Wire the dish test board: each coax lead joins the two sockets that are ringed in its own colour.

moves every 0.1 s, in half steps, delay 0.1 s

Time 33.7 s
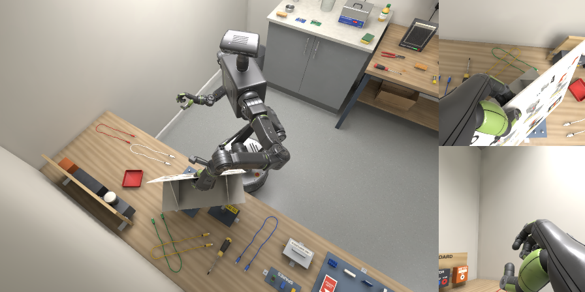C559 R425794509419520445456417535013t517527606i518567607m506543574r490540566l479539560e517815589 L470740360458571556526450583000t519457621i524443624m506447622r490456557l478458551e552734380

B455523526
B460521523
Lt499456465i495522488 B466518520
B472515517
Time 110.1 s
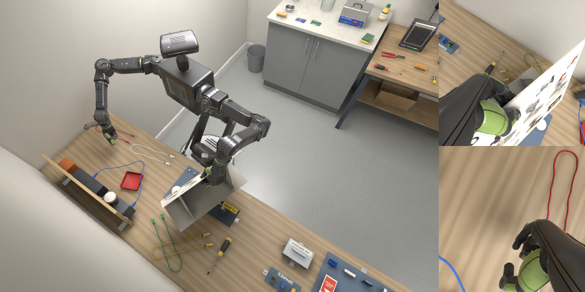C559 R321819458533572439444567549014t518527607i517568608m506543574r490540566l479540559e324739546 L474740362435571528481450585000t518457621i523443624m505447622r490456556l478458551e540734422

B446515466
B454512470
B463510476
B474507483
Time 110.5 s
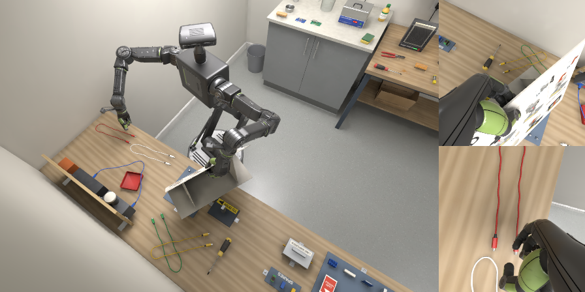C559 R336818484526572436449567555014t518527607i517568608m506543574r490540566l479540559e348739571 L478740372439571534490450586000t518457621i523443624m505447622r490456556l478458551e549733426

B487503492
hold
hold
hold
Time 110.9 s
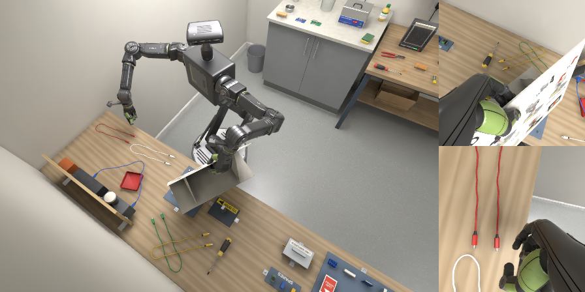C559 R341818492524572435451567556014t518527607i517568608m506543574r490540566l479540559e356739578 L480740376440571536493450587000t518457621i523443624m505447622r490456556l478458551e553733427

hold
hold
hold
hold
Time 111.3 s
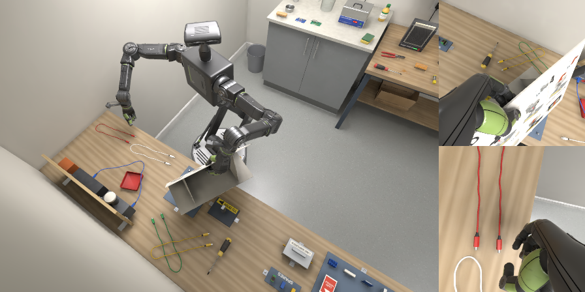C559 R340819491524572435451567556014t518527607i517568608m506543574r490540566l479540559e355739578 L478740375440571536493450586000t518457621i523443624m505447622r490456556l478458551e552734427

hold
R498498502500498500500
R490492497503482506500
R483486490506464513500
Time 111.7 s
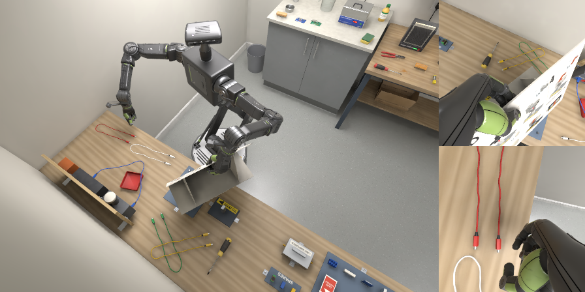C559 R340819491525572436451567556014t518527607i517568608m506543574r490540566l479540559e355739578 L479740375440571536493450586000t518457621i523443624m505447622r490456556l478458551e552733427

R476480485510446519500
R472478482509436525500
R470478480504432529500e501490480
R470480480500430528500e502488488
